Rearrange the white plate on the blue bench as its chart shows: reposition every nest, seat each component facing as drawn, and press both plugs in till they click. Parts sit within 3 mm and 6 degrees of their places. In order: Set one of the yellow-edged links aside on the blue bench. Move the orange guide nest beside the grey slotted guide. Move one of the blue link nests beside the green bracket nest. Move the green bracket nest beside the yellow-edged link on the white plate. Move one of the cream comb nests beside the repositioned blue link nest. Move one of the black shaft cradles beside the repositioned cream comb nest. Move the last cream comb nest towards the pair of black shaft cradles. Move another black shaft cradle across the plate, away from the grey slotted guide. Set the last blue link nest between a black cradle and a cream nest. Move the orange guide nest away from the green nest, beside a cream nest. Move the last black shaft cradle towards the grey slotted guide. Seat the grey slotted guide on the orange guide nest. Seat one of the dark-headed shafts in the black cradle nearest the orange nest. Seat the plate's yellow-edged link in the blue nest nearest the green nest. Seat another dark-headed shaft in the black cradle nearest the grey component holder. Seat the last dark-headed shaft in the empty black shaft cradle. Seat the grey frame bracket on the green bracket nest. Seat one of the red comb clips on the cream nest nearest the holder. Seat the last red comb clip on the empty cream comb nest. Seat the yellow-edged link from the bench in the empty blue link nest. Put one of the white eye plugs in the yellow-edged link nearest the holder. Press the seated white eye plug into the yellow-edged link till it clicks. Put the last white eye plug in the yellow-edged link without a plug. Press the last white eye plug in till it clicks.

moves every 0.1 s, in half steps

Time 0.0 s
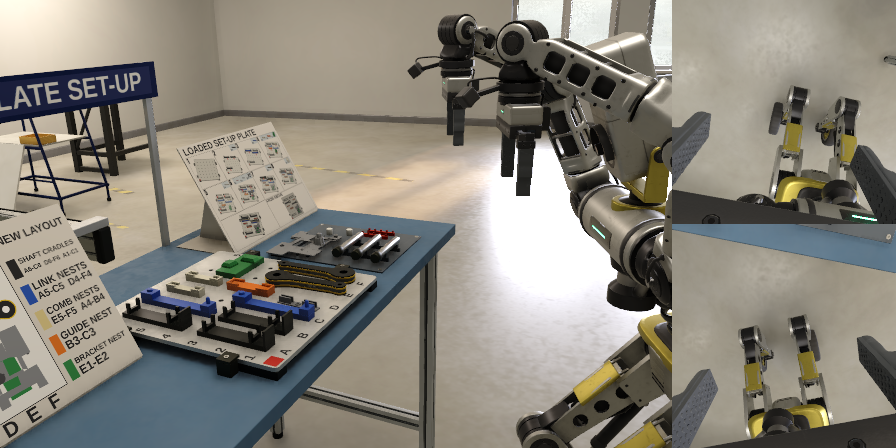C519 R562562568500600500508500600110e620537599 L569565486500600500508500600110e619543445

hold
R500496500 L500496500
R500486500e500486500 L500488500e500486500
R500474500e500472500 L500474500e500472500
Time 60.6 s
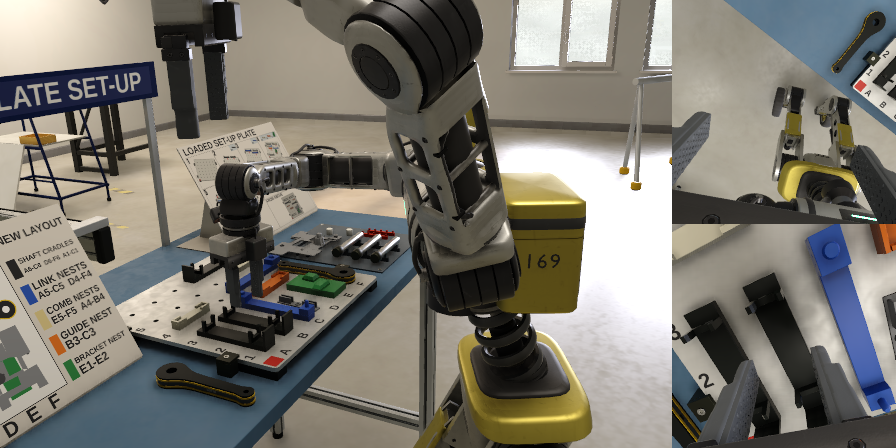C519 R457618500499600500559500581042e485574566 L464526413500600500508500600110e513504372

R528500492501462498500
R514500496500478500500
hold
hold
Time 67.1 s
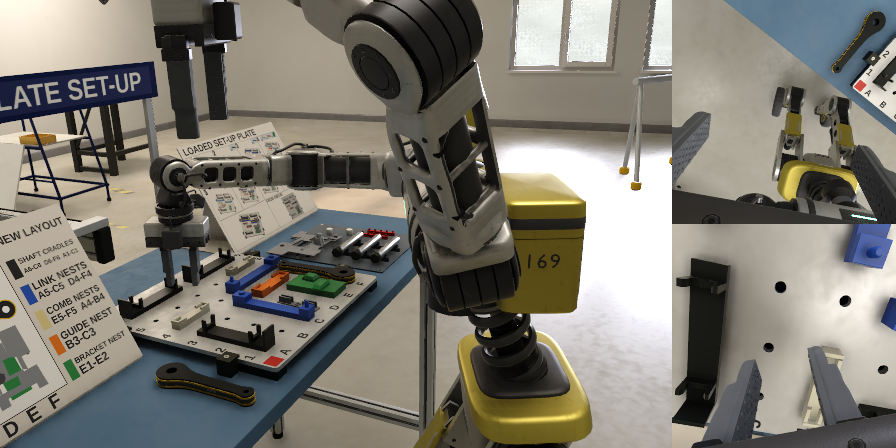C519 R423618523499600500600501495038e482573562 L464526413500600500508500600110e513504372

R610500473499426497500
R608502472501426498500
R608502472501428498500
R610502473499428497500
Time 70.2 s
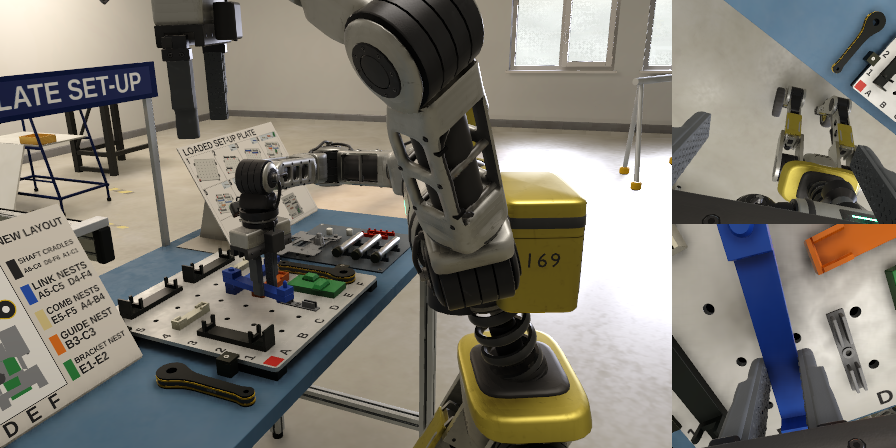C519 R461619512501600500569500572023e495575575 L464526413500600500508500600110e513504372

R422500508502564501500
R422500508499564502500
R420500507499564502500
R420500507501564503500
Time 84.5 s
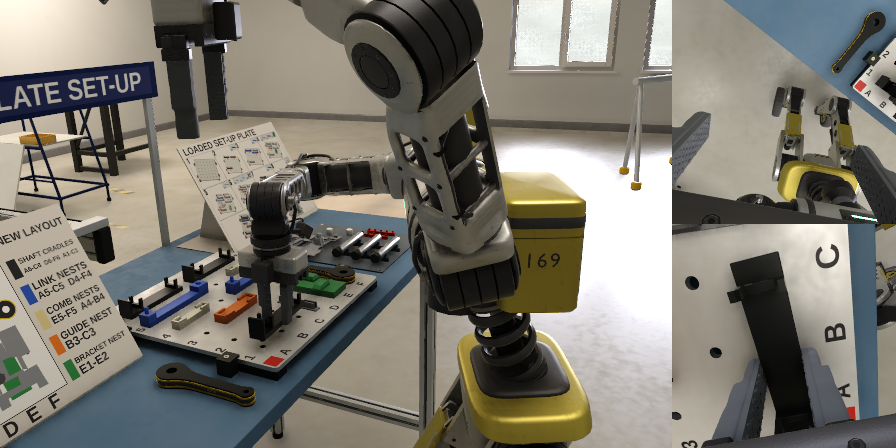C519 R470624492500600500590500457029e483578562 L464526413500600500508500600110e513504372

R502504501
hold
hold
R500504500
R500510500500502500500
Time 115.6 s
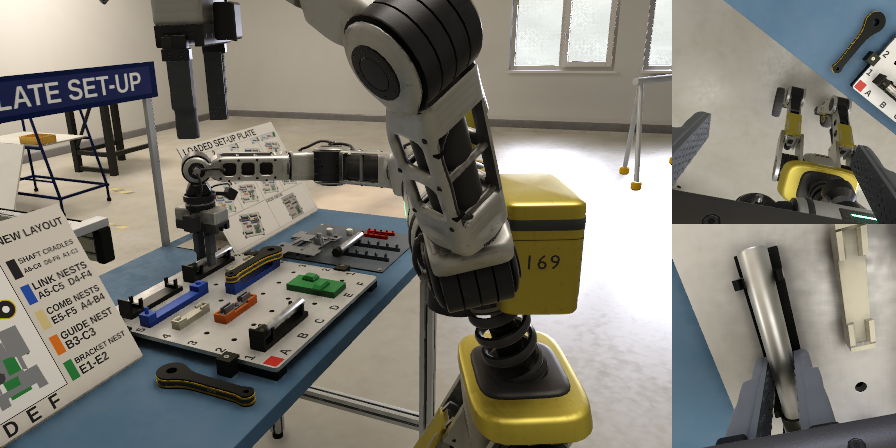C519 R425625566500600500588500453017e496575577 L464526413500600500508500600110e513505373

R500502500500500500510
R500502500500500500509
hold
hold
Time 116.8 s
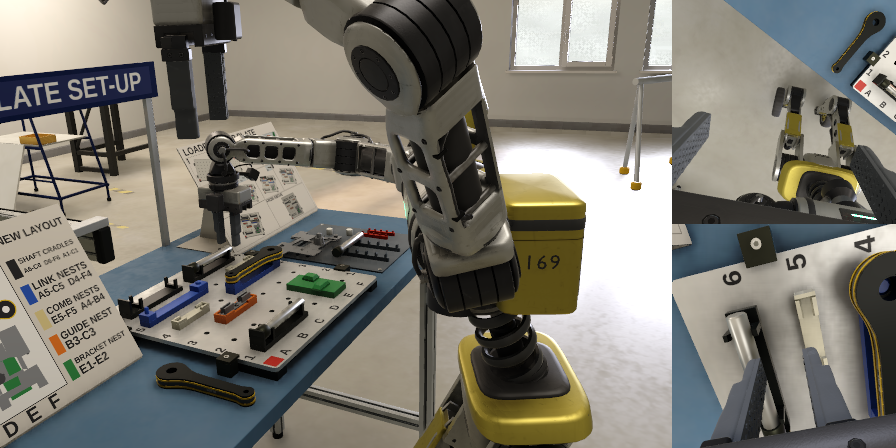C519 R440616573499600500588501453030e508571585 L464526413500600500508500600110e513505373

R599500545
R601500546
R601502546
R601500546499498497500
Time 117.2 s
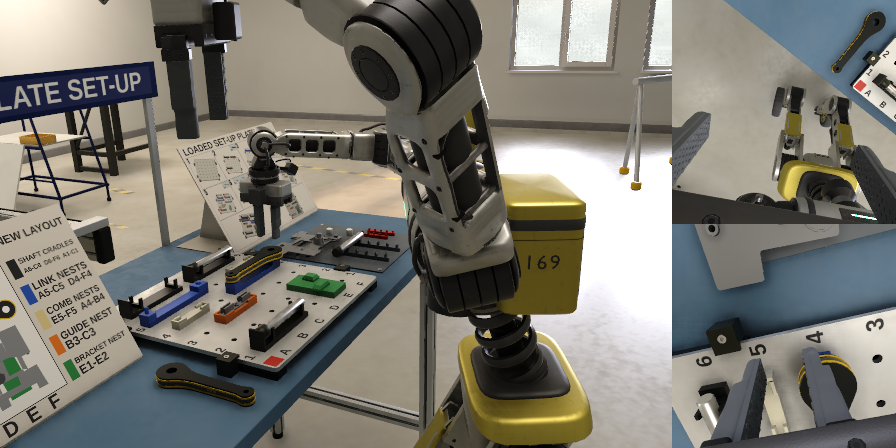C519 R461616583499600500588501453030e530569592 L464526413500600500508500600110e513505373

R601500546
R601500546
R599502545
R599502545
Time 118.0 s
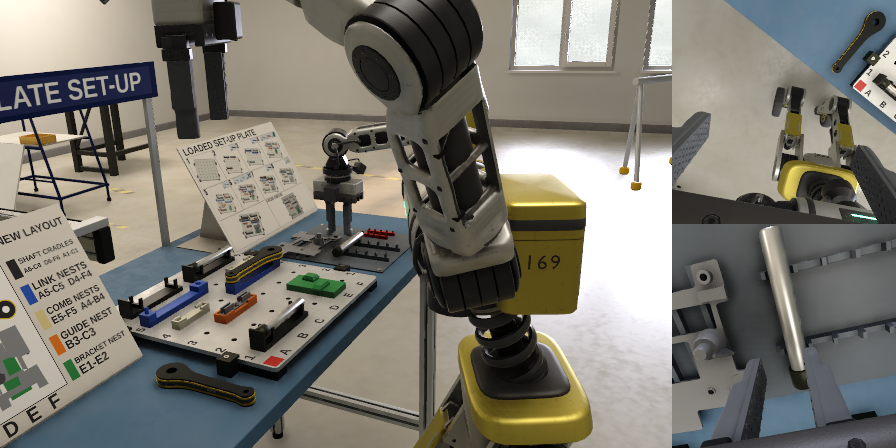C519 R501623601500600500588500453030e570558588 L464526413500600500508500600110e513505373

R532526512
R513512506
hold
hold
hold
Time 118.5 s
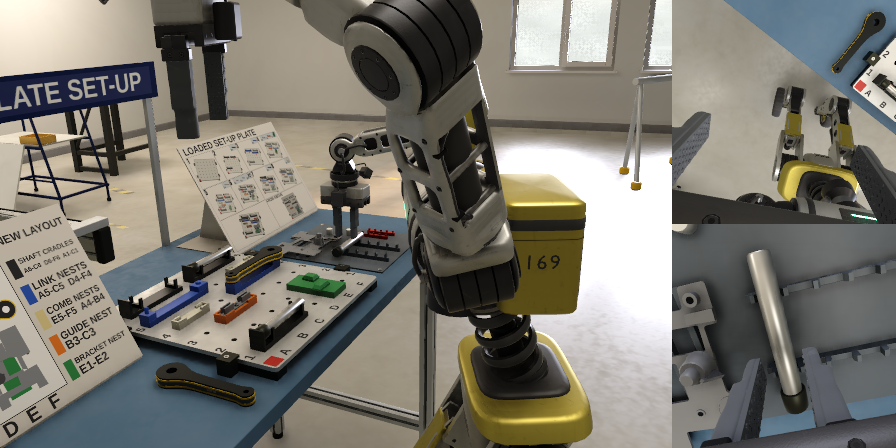C519 R504625602500600500588500453030e573556587 L464526413500600500508500600110e513505373

R500514500
R500530500e497506503
R498534499e494508504
R498528499e497508503
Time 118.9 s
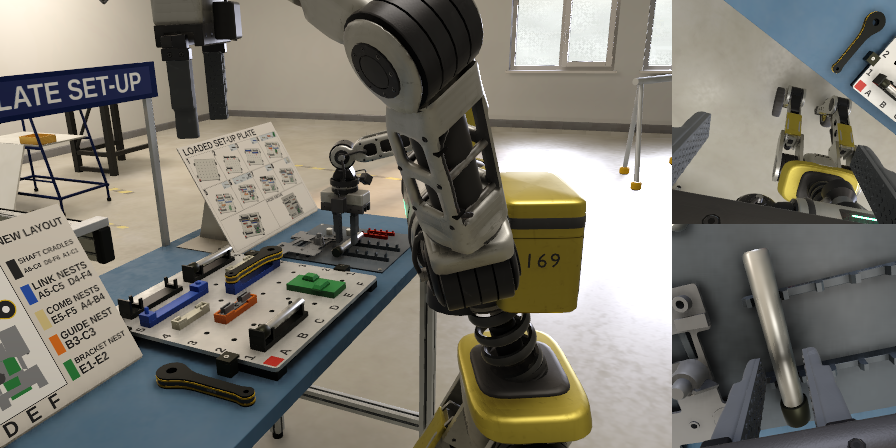C519 R503630602500600500588500453030e572557587 L464526413500600500508500600110e513504372

R500518500e497502501
R500508500
hold
hold
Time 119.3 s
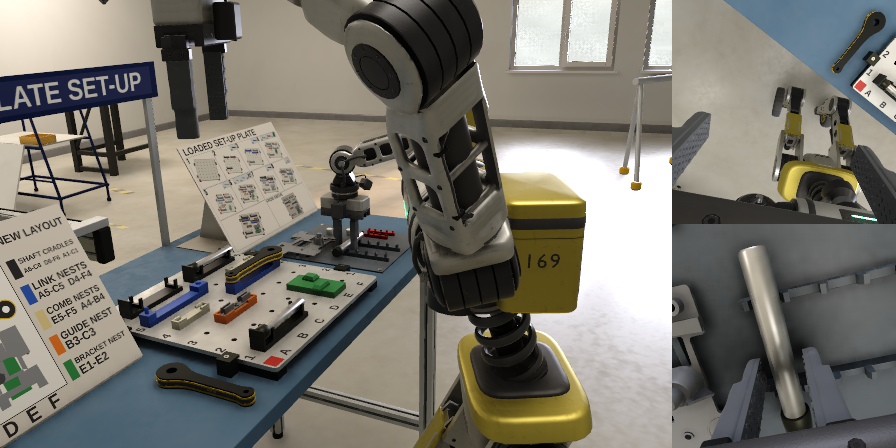C519 R503632602500600500588500453030e571558588 L464526413500600500508500600110e513504372

R500500500502500501479
hold
hold
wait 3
R500496500
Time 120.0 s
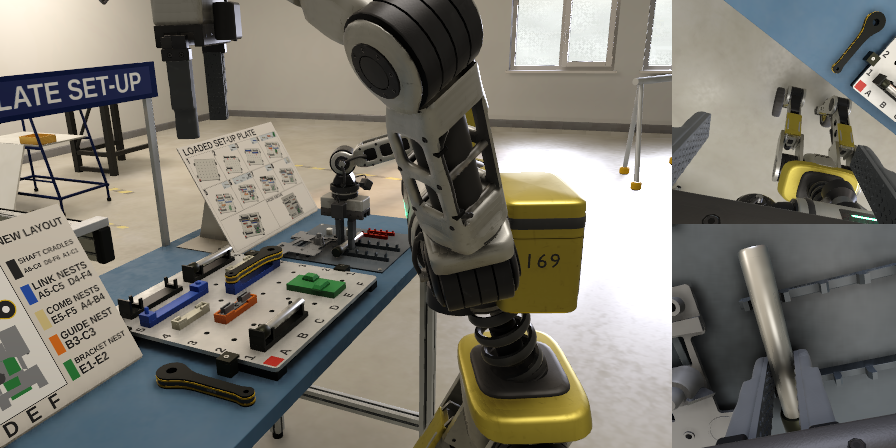C519 R503632602500600500588500453017e571558587 L464526413500600500508500600110e513504372

R500482500
R495464496
R478438482
R458422467
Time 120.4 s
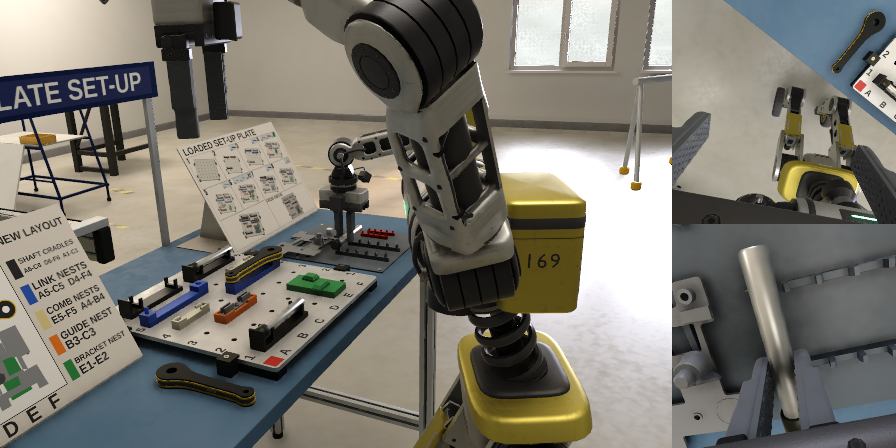C519 R502625600500600500588500453017e572557587 L464526413500600500508500600110e513504372

R434432451
R419456440
R414480436
R414494436
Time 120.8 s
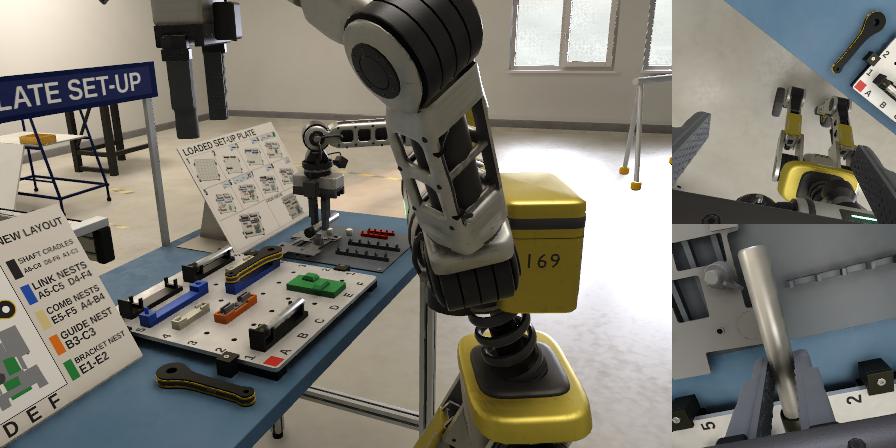C519 R486615589500600501588500453017e558561592 L464526413500600500508500600110e513504372

R414498434
R414498434
R414498436
R414498436e397520492
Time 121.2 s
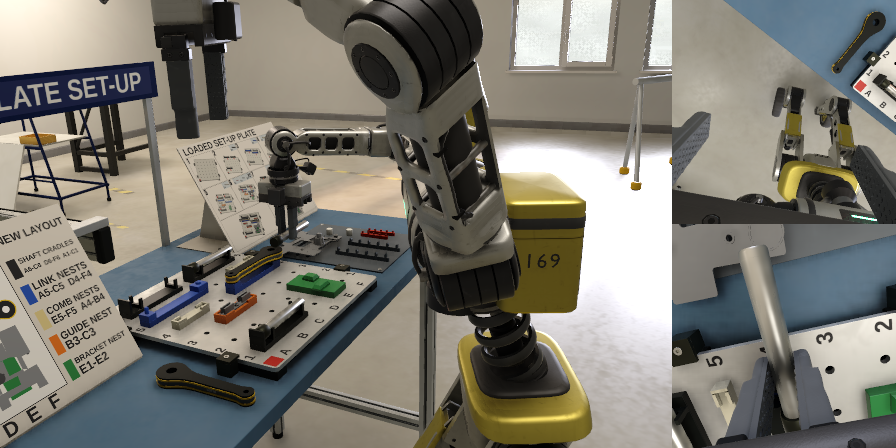C519 R468615575500600501588500453017e537568593 L464526413500600500508500600110e513504372

R414498434
R414498434
R414500434
R414498436
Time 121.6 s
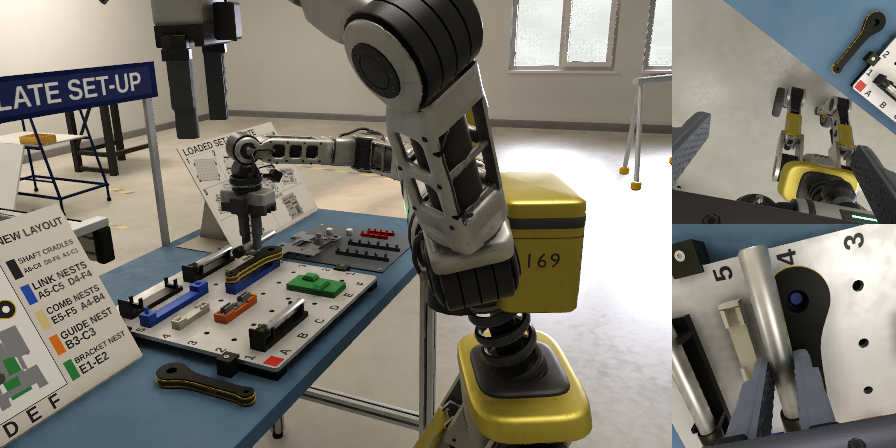C519 R449615561500600500588500453017e515571588 L464526413500600500508500600110e513504372

R416498435
R414498434
R414498434
R414498436
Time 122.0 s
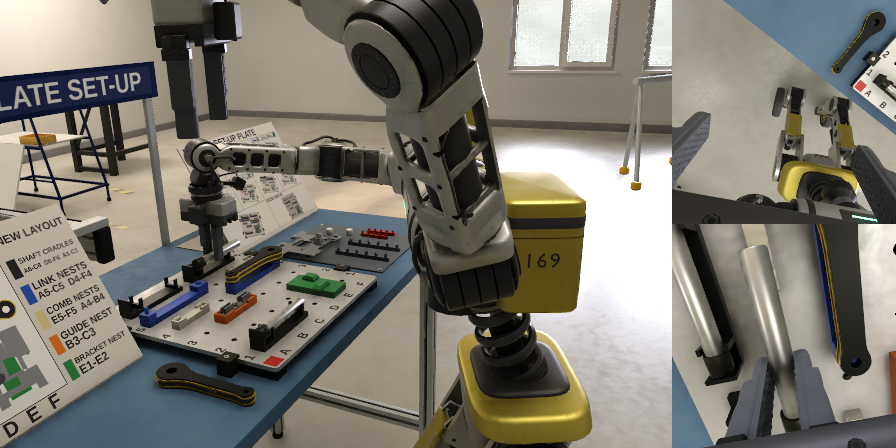C519 R431615547501600500588500453017e495573576 L464526413500600500508500600110e513504372

R414498436
R415498437
R417502437499500502500
R422506443
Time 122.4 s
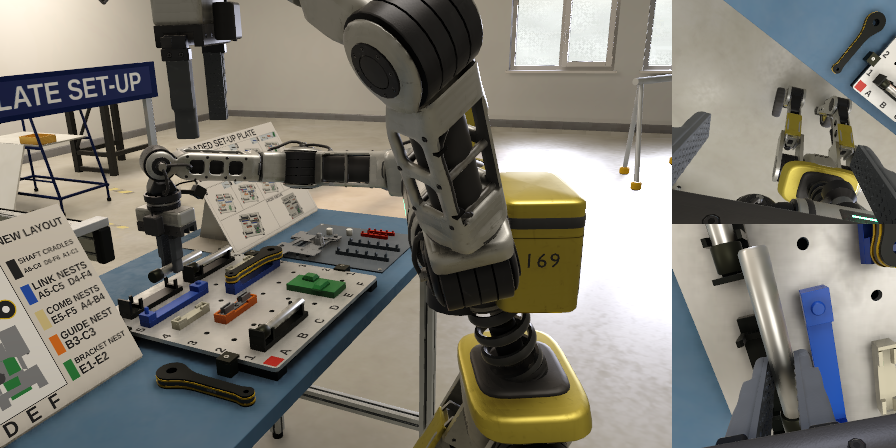C519 R415616535501600500588499453017e479571558 L464526413500600500508500600110e513504372

R440508457
R464506474
R482502490
hold
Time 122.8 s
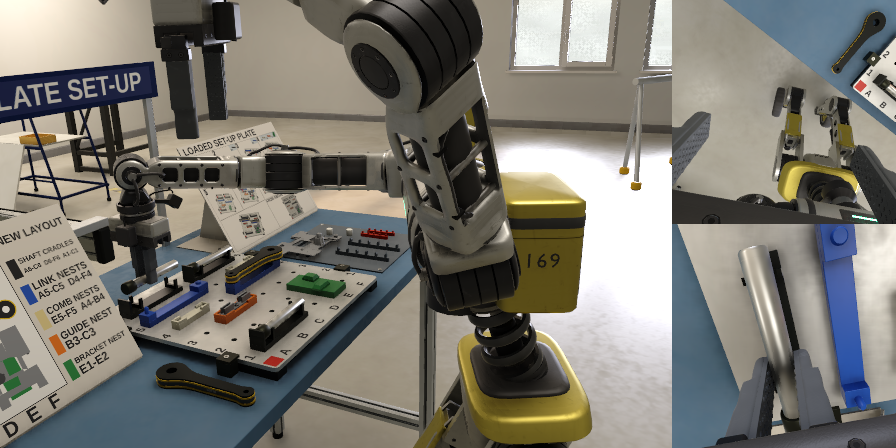C519 R404617526500600500588500453017e473570545 L464526413500600500508500600110e513504372

hold
hold
R500512500
R501524498
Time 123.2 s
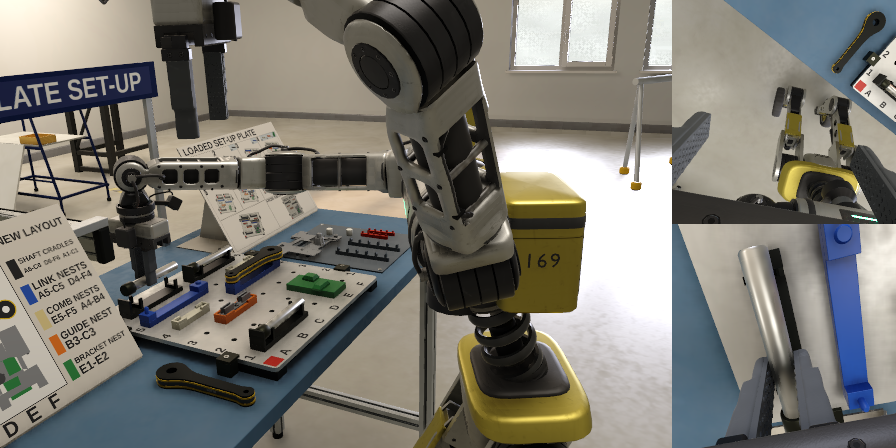C519 R404619526500600500588500453017e473570545 L464526413500600500508500600110e513504372

R501524498
R500516500
R502518501
R500522500
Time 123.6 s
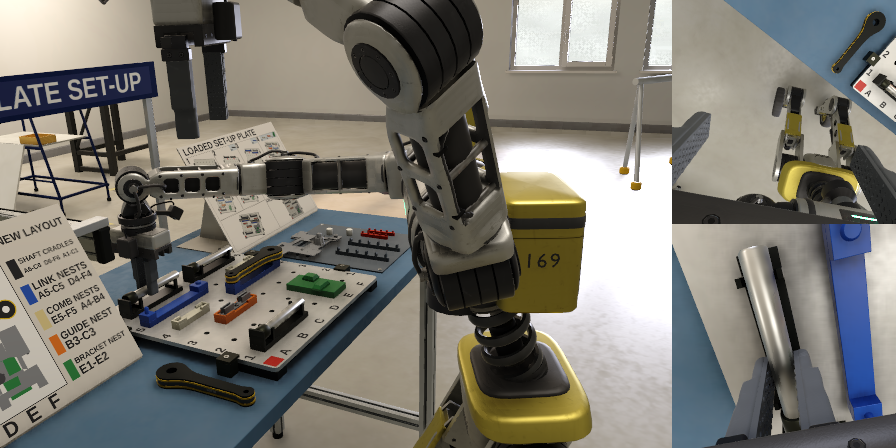C519 R404623526500600500588500453017e473572545 L464526413500600500508500600110e513504372

R500516500
hold
hold
R502502501500500500510
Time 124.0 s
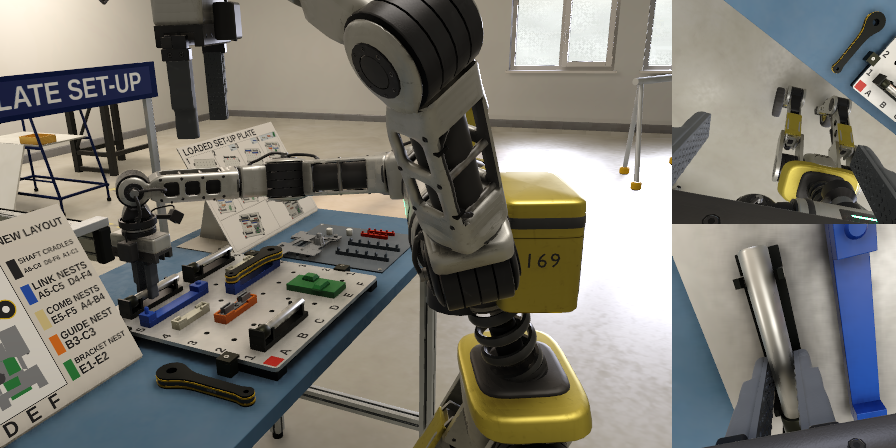C519 R404625526500600500588500453017e473573545 L464526413500600500508500600110e513504372

R502502501500500500509
hold
hold
R498492499
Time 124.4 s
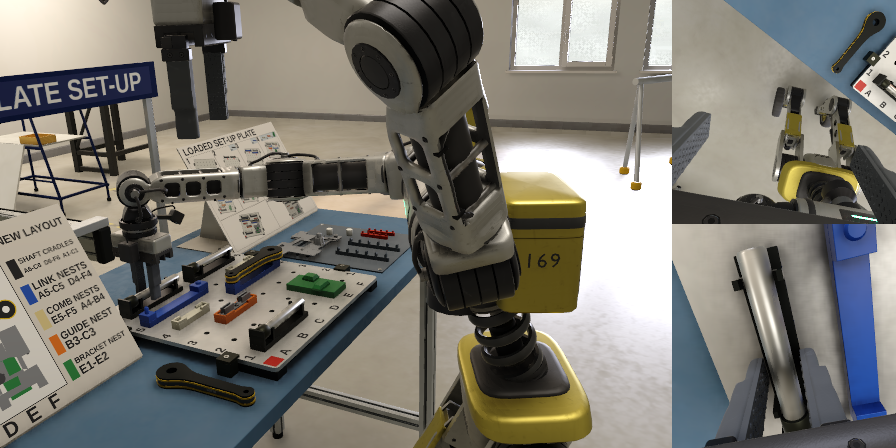C519 R404625526500600500588500453026e474574545 L464526413500600500508500600110e513504372

R498478499
R500464500
R502454501500498500500
R511460512500494500500
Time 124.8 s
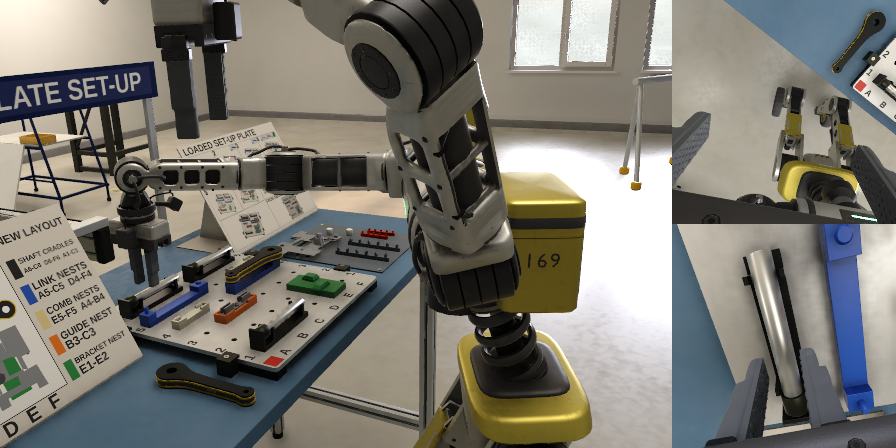C519 R404619526500600500589500454026e473570545 L464526413500600500508500600110e513504372

R529480528500488500500
R550496552501480498509
R567500570501472498500
R575500579498466499500
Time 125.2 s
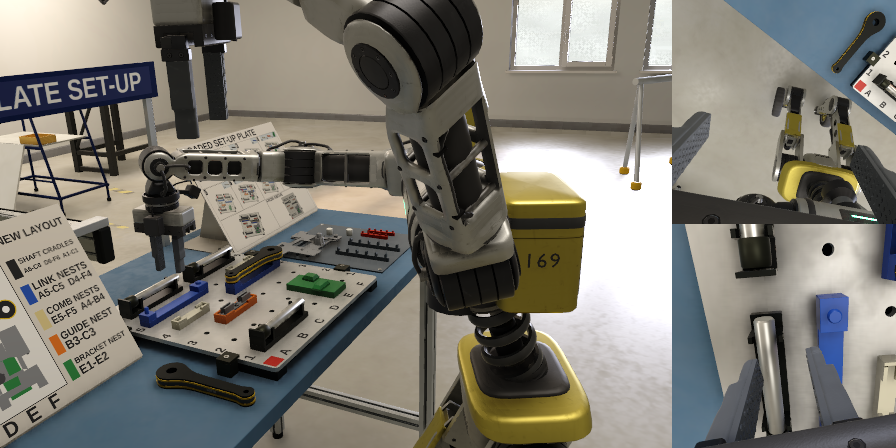C519 R415616538500600501595501470035e481571560 L464526413500600500508500600110e513504372

R579500580498464499500
R581500581501466498500
R581502581501466498500
R578500582499466497500
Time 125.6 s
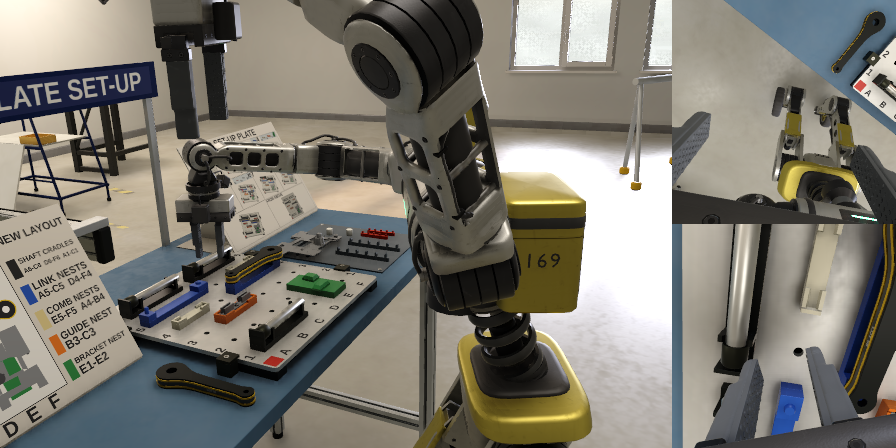C519 R432616555499600500600501495035e497572578 L464526413500600500508500600110e513504372

R578500582499466497500
R578500582500464500500
R579500580500464500500
R579500580501466498500
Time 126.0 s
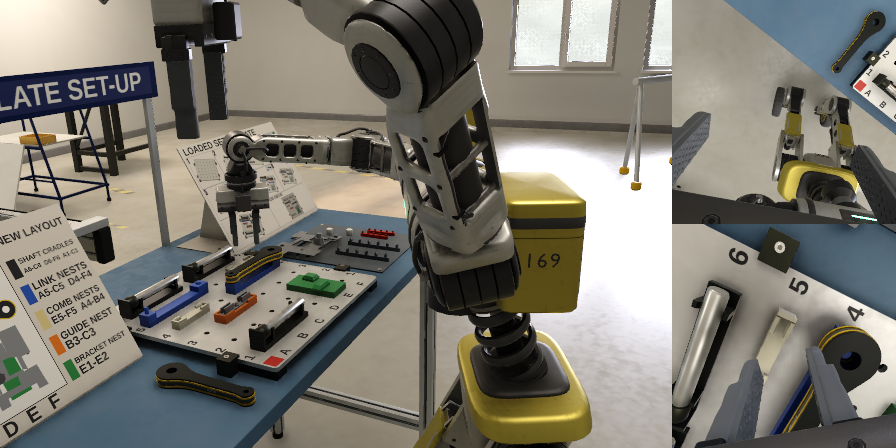C519 R449616573499600500598501521035e517571589 L464526413500600500508500600110e513504372

R578500582501466498500
R579500580501466498500
R579500580500466500500
R579500580500466500500
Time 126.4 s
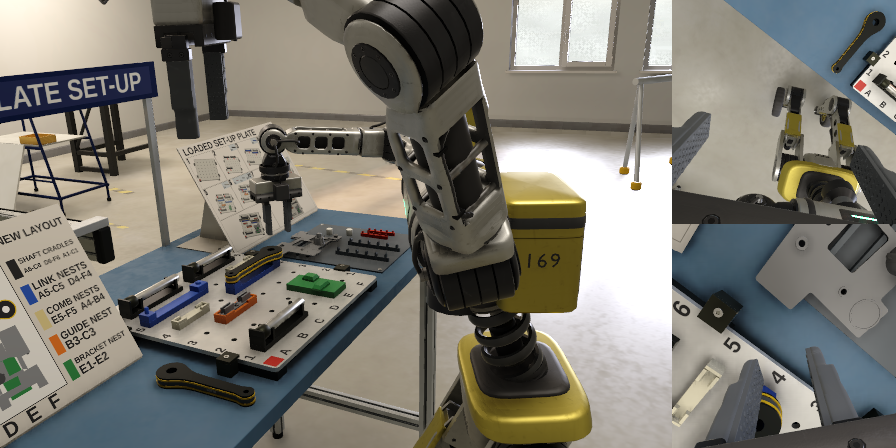C519 R464616588499600500591500542035e536567593 L464526413500600500508500600110e513504372

R580500583501466498500
R577508580501466498500
R574524577501468498500
R561532564500472500500
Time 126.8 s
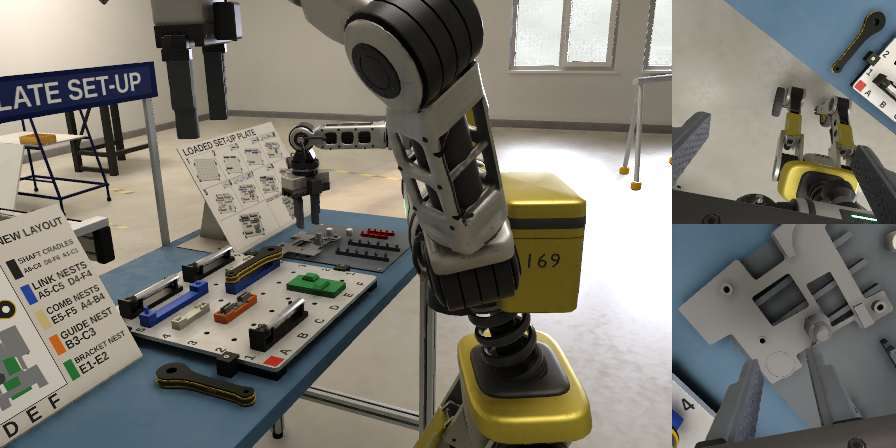C519 R482619607500600500576500565035e551563593 L464526413500600500508500600110e513504372

R544530546500480500500
R525520525500488500500
R510510509
hold
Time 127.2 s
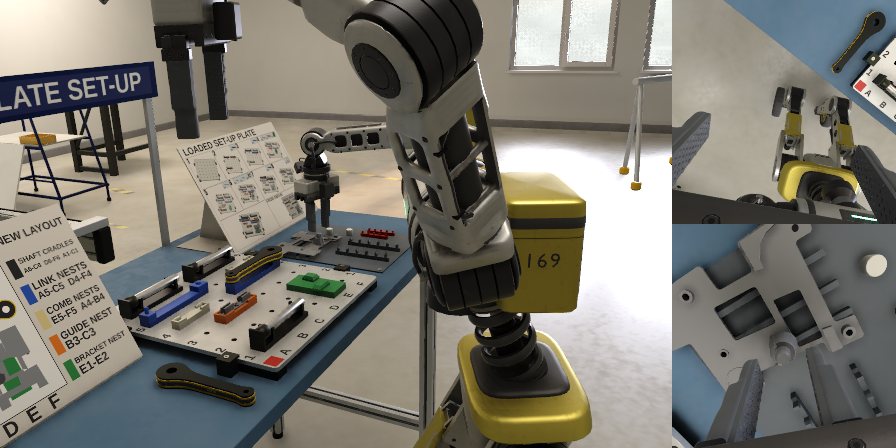C519 R487623612500600500571500570035e556562592 L464526413500600500508500600110e513504372

hold
hold
hold
R500516500
R500530500
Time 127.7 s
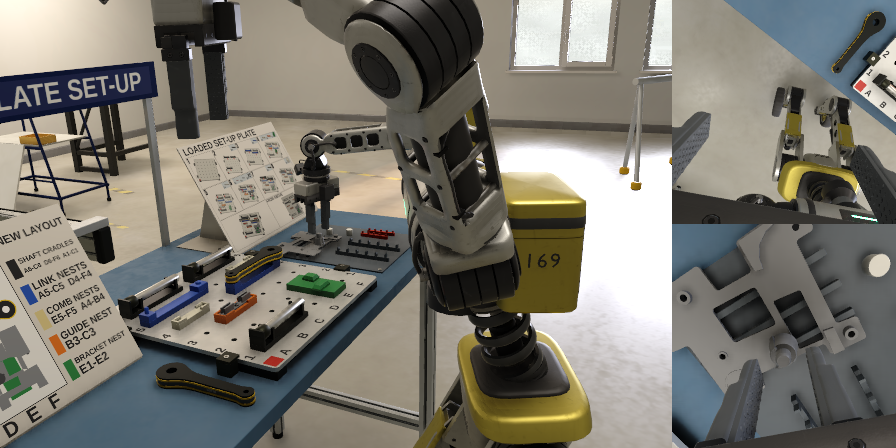C519 R487625612500600500571500570035e556562592 L464526413500600500508500600110e513504372

R501534498
R501530498
R498518499
R499508502500500500478
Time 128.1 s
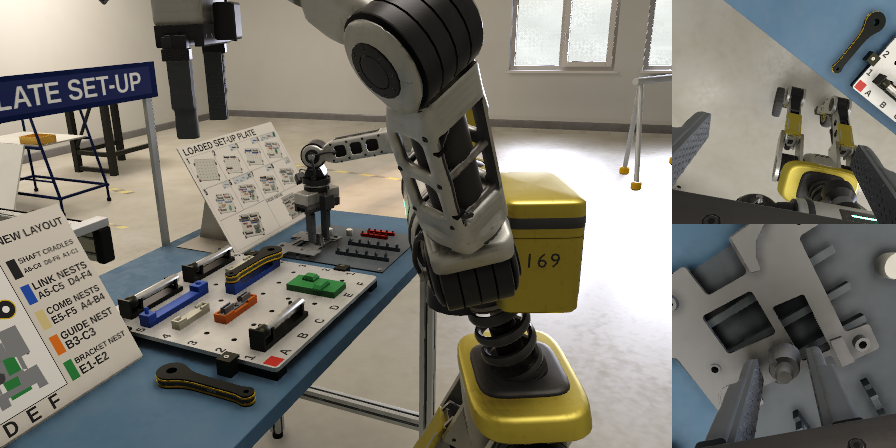C519 R486630612500600500571500570035e555562592 L464526413500600500508500600110e513504372

R500502500
hold
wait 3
R500496500
R501482498500502500500
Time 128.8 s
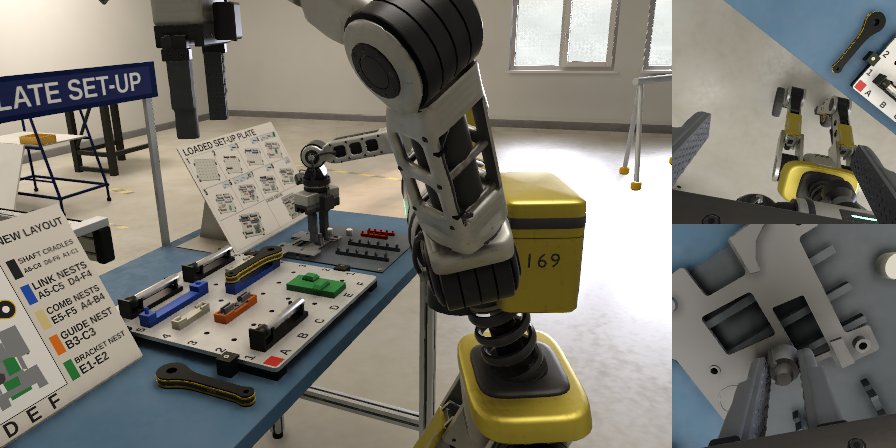C519 R486630612500600500571500570023e555562592 L464526413500600500508500600110e513504372

R500464494500504500500
R498440474500514500500
R497424451500528500500e511502499
R495436425500542500500
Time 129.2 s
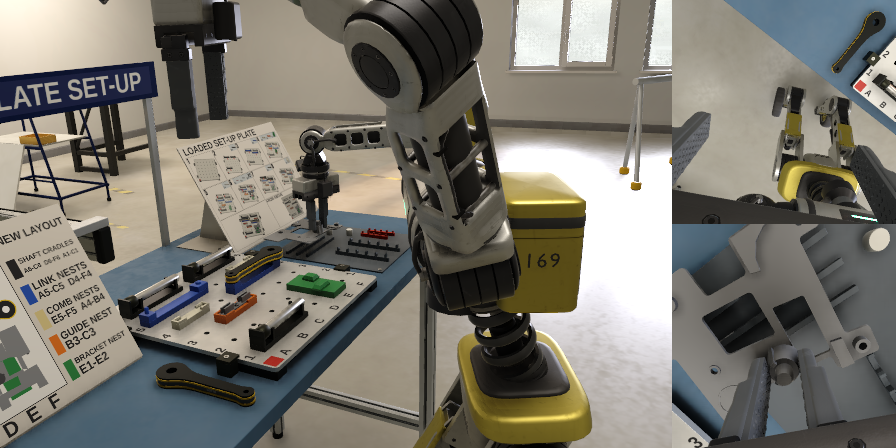C519 R486619606500600500578500562023e557562592 L464526413500600500508500600110e513504372

R492460407500552500500
R493482399498556499500
R494494397498558499500
R494500397498558499500
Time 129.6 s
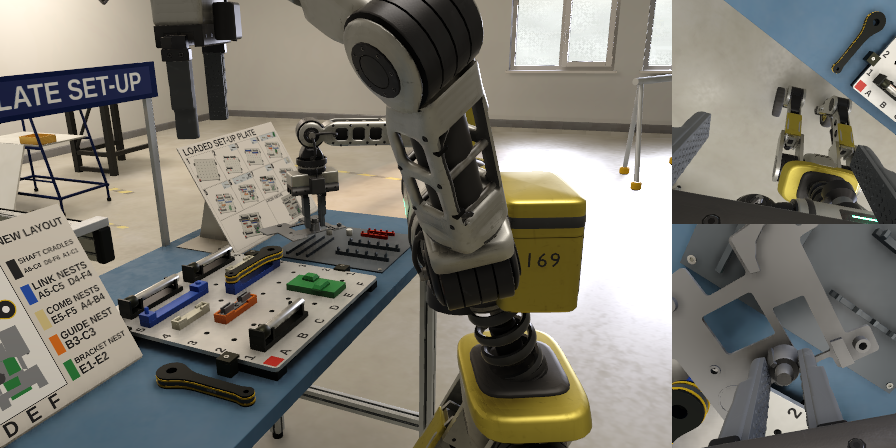C519 R485613588500600501595500532023e557562592 L464526413500600500508500600110e513504372

R494502397499558502500
R494500397499558502500
R494500397498558499500
R494500397498558499500
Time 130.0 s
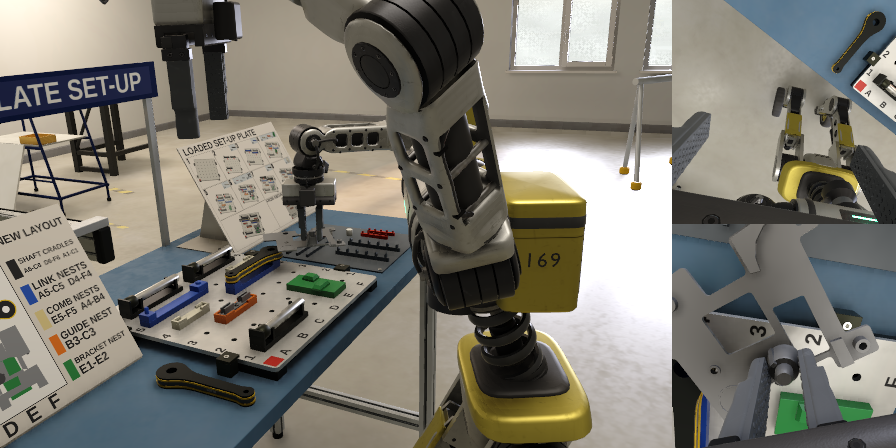C519 R484613563500600501599500485023e549564593 L464526413500600500508500600110e513504372

R493500399499558502500
R493500399499558502500
R492502401498558499500
R495514412498552499500e418516488
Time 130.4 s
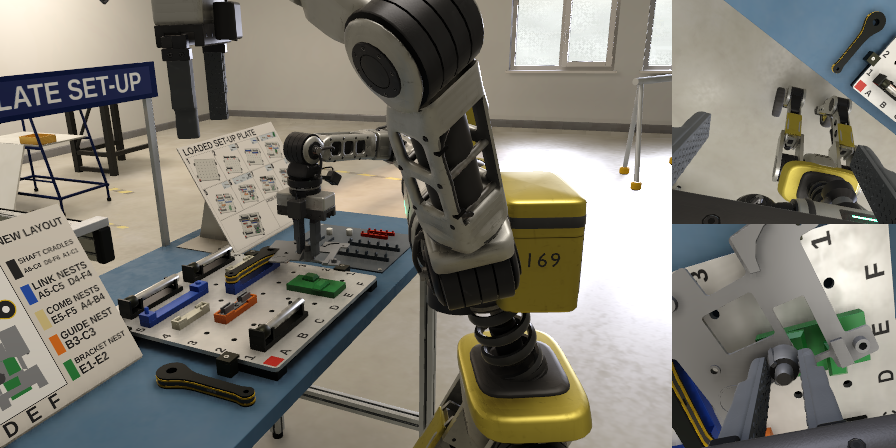C519 R482613542500600501584500445023e532568593 L464526413500600500508500600110e513504372

R496524429498542499500
R498526455500526500500
R500524479500512500500
R500514494
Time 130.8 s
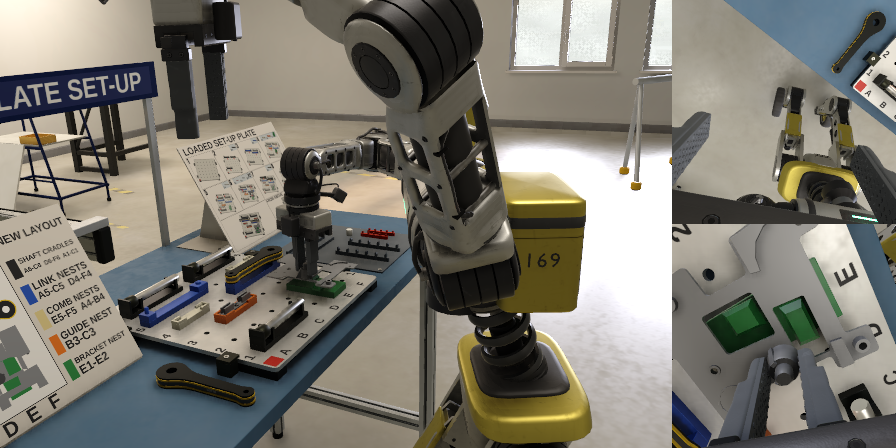C519 R482618532500600500571500430023e522571590 L464526413500600500508500600110e513504372

hold
hold
R499502502
R499508502
R500512500
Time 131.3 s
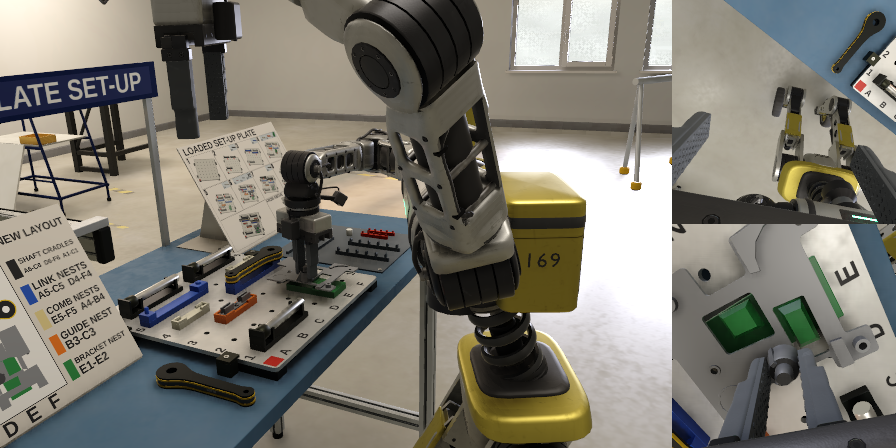C519 R482620531500600500570500429023e522571590 L464526413500600500508500600110e513504372

R500514500
R500516500
R500516500
R500510500
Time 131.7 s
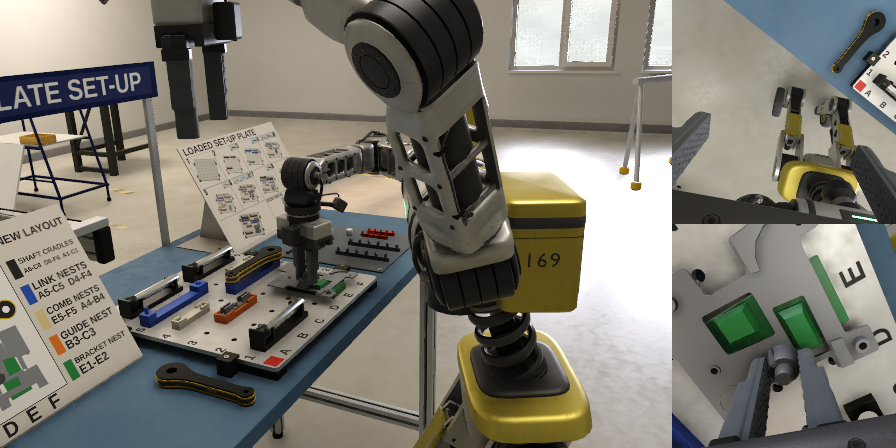C519 R482623531500600500570500429023e523572590 L464526413500600500508500600110e513504372

hold
hold
R502502501500500500510
R500502500500500500508
